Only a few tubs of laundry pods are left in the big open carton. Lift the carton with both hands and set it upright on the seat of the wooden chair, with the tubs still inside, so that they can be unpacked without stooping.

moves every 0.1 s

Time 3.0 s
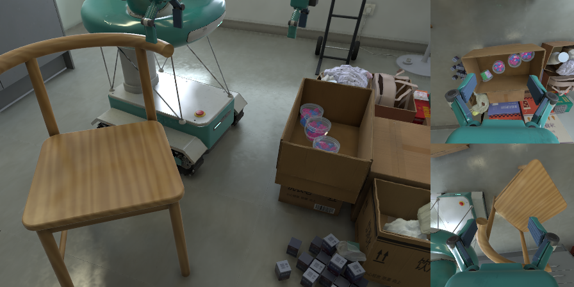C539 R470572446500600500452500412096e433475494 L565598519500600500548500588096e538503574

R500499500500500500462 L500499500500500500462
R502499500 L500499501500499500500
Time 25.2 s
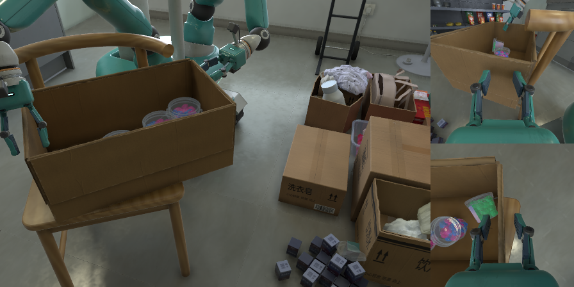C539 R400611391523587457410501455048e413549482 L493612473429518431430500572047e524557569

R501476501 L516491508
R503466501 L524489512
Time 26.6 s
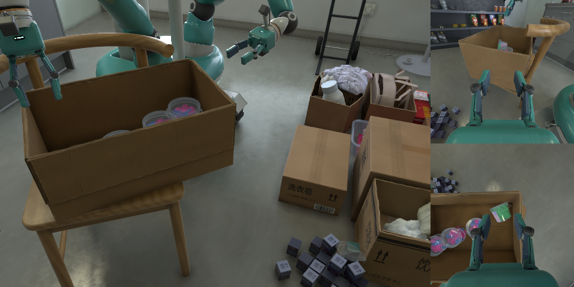C539 R414583394523587457410501455048e419542487 L516603484430518431430500572048e533554581

hold
hold
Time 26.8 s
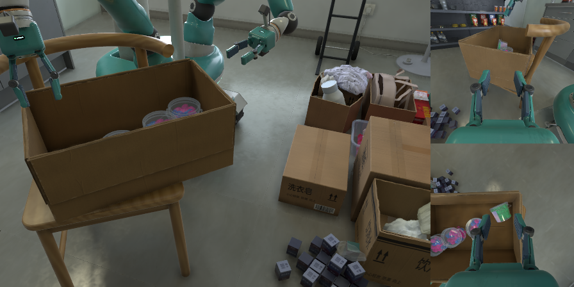C539 R414583394523587457410501455048e419542487 L516603484430518431430500572048e533554581

hold
hold
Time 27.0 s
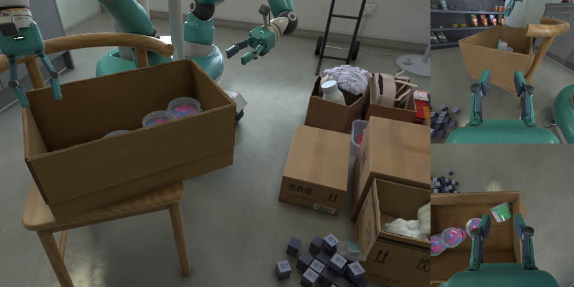C539 R414583394523587457410501455048e419542487 L516603484430518431430500572048e533554581

hold
hold
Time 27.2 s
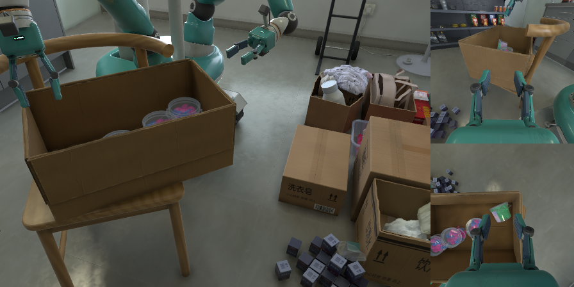C539 R414583394523587457410501455048e419542487 L516603484430518431430500572048e533554581

done
